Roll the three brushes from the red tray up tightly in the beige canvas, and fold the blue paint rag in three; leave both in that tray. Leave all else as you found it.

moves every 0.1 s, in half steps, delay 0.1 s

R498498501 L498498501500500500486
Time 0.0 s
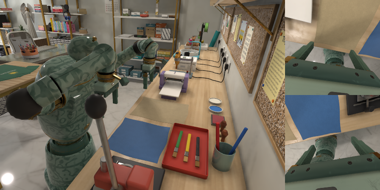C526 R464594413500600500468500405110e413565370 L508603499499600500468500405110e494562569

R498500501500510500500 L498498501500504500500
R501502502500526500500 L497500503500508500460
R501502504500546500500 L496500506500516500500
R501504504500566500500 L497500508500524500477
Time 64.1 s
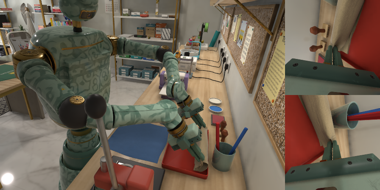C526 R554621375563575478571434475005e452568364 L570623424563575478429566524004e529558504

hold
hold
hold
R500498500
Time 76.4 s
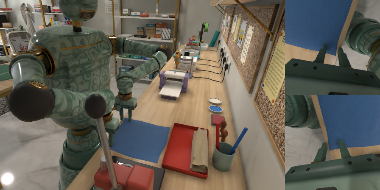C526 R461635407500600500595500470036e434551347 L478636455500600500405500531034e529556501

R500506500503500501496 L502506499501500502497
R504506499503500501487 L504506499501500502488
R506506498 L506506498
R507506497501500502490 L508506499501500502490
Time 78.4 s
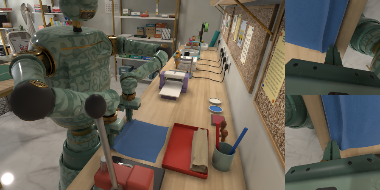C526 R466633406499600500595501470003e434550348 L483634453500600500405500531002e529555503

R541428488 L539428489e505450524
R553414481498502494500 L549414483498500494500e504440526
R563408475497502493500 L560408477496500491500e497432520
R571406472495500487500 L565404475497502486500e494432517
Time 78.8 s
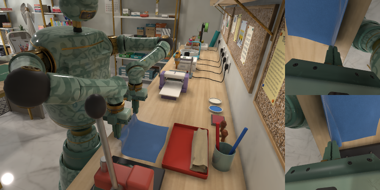C526 R476618402502600500595498469002e434542348 L492619450502600499405502531002e530545508

R571406472494500485500 L569404473496502484500
R573408472493502483500 L569406473495502483500
R576408468493502483500 L571406472495502483500
R578410468493502483500 L575410471495500483500
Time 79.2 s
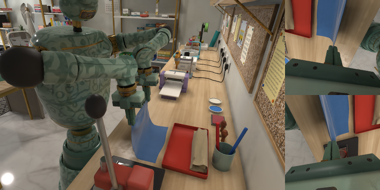C526 R491598397512599496594487469002e433531350 L507598444513599496406514532002e529531512

R580412469495502483500e509456522 L579412471493500483500
R585416469493500483500 L583416470493500483500
R588424468493500483500 L587424470494500485500
R594442465494500485500 L593442468497500486500
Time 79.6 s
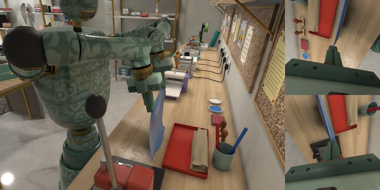C526 R509579390524597492592475469002e435522354 L524580438524597492409526532002e526523514

R598464464496500489500 L598462466497500488500
R588486468497500493500 L589486469497500493500
R573502473496502495500 L575502477498500494500
R558508479496502495500 L559508481
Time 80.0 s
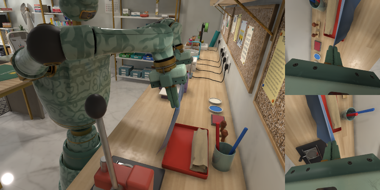C526 R528572383530595491590469469002e443521361 L544573431529595490410531531002e526523510

R545510483 L545510484499500496500
R533510485499500496500 L534510489499500496500
R522510489 L523508493
R511506496 L512504497
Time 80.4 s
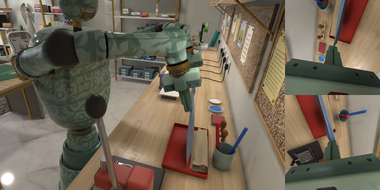C526 R537574380532594490589467469002e450524366 L553575428531594489411533531002e527527507

hold
hold
hold
L498504501
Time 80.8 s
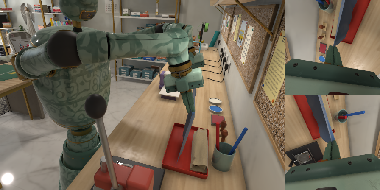C526 R539574380532594490589466470002e451524367 L554575428532594489411534531002e527528506

hold
hold
hold
hold
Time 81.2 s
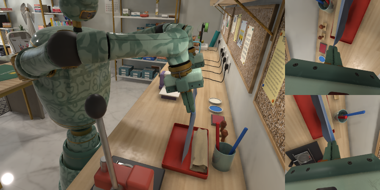C526 R539574380532594490589466470002e451525367 L554575428532594489411534531002e527528506

hold
R496516500 L496516501
R490534502501500502500 L491534504
R471554509502500506500 L472554511502500506500
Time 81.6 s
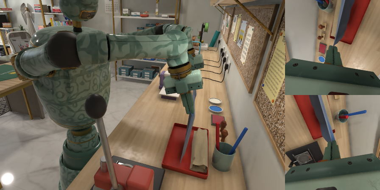C526 R538577380532594490589467469002e451525367 L554577428532594489411534531002e527528506

R453566516502500510500 L453566518504500509500
R439572520503500512500 L442572521504500511500
R437572520505500513500 L440572521505500513500
R447574519505500513500 L449574518505500513500
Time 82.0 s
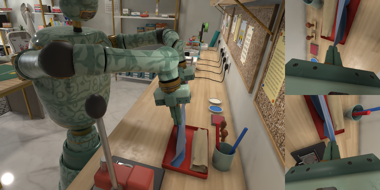C526 R528590383526596491591473469002e448530362 L544591431526596491409527532002e529534509

R464576512505500513500 L466574513505500513500
R504570499504500509500 L506570500504500509500
R544562485500500506500 L544562487502500506500
R564556477498500501500 L565556479
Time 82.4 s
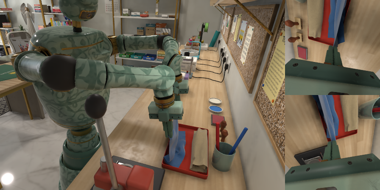C526 R525605384518598495593481468002e449537360 L541606432518598494407519533002e530541508

R570552475498500494500 L570550477499500496500
R572546474495500487500 L574546475495500487500
R570542475493500481500 L572542476495500481500
R543540483492500480500 L544540487494498479500
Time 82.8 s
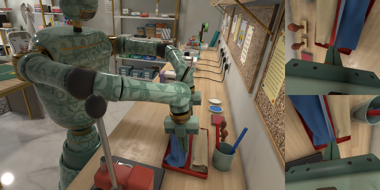C526 R540616380522597493592477468002e458547369 L556617427522597492408523532002e529551502

R509538494493500481500 L510538498492500480500
R471532509494500485500 L472532511494500485500
R449524518496500491500 L450526520496500491500
R442520521e468490463 L443520520e505496519
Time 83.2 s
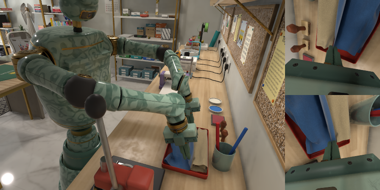C526 R540624379533594489589465470002e457552367 L556625427533594488411535531002e529556503

R445516519501500502500e475490473 L447518519503500501500
R455512516501500504500e482494481 L457514517503500503500
R468510511501500504500e489498489 L468510512501500504500
R483506505 L483504507
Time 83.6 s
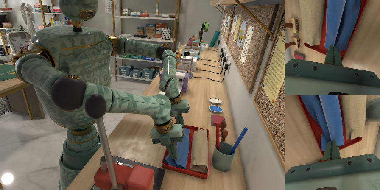C526 R530628383532594489589466470002e451551361 L546628431533594489412535531002e530556506

R493500503
hold
hold
R513492495 L512492497
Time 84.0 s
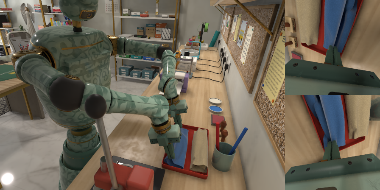C526 R529628383532594489589466469002e450551360 L545629431532594489411534531002e530556507

R528484489 L527484492
R545476484 L544476485
R557472480 L557472482
R562470478499500498500 L563470480499500498500
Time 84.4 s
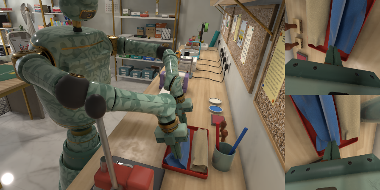C526 R536625381531594490589467469002e453551363 L551625429532594489411534531002e530555506

R561472476499500496500 L565472479499500496500
R561474476498500494500 L563474480498500494500
R554480479496500495500 L555480483
R522496491497500499500 L521496494501500497500
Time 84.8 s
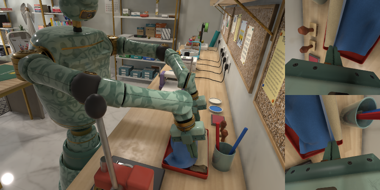C526 R549619377533594490589465470002e460552371 L565620424533593488412535531002e529555501

R486512503 L485512506503500501500
R458520512 L458522514500500500500
R445522517499500498500 L447524519499500498500
R442524521 L442524523
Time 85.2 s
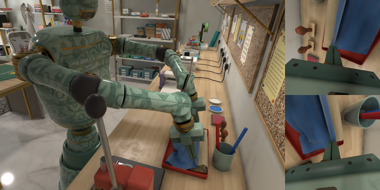C526 R546622378534593489589465470002e459552371 L561623425534593488412536531002e529556501

R442522521 L442522523
R443520520501500502500 L443520520
R446516517501500504500 L449516518501500504500e503496507
R458512514501500504500 L461512515
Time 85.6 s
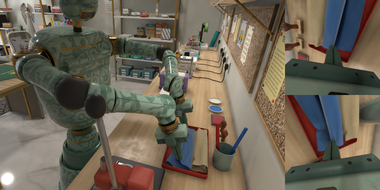C526 R534627382534594489589465470002e453552363 L549627429534593488412536531002e530557506

R469508510 L474508510
R483506507501500502500 L488504507
L494502502
hold
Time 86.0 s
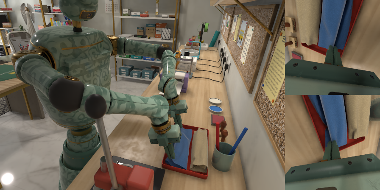C526 R529628383532594490589466470002e450551360 L545629431532594488411534531002e530556507

hold
hold
R500498500500500500510 L501498502500500500510
R500498500500500500505 L501496502500500500505
R498496501500500500508 L500496500500500500508
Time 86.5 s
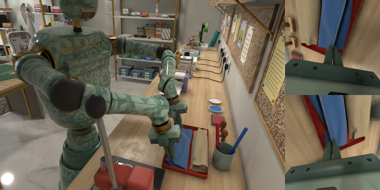C526 R529628383532594490589467470012e450552360 L545629431532594489411534531012e530556507

R498494501 L497494499
R496490501500500500508 L496490500500500500511
R493476503501500502500 L491476504501500502500
R485458506501500504510e493466494 L483458507502500506511
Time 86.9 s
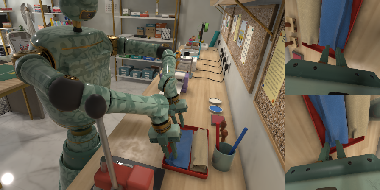C526 R528627384531594490589467470021e450551359 L544628431532594489411534531020e530556507

R471438507503500507500e485452489 L471438514503500507500
R455424511502500510512e477444485 L456426519504500509512
R441420514504500511500e469442482 L445422524504500511500
R433424515505500513512 L438424528505500513512
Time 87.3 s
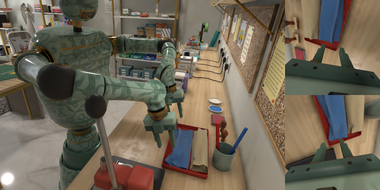C526 R521613385527596491591472469043e447542357 L537614434527596491409528532043e531548510

R430426514505500513500 L436426529505500513500
R435428515503500512505 L438428528504500511505
R449442513502500510500 L449444524504500509500
R465460509503500507500 L466462518503500507500
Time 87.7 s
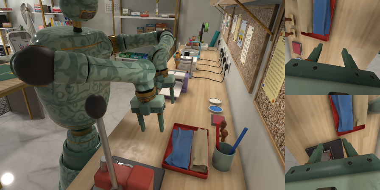C526 R507598388519598494593480469060e439531353 L525599440519598493408520533060e530536514

R483482505 L484482508
hold
R498500501
hold
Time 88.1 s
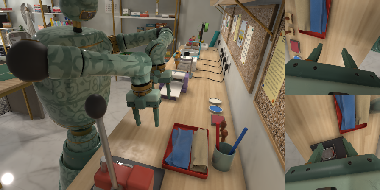C526 R504595389517598495593483468060e436528352 L522596442516598494407518533060e529532515

hold
hold
hold
hold
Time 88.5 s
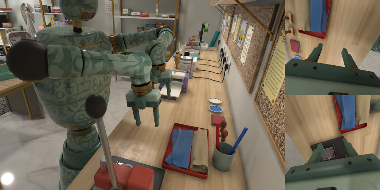C526 R504595389516599495593483468060e436528352 L522596442516598494407517533060e529532515

hold
hold
hold
hold
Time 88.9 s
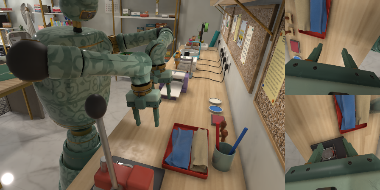C526 R504595389516599495593483468060e436528352 L522596442516598494407517533060e529532515

done
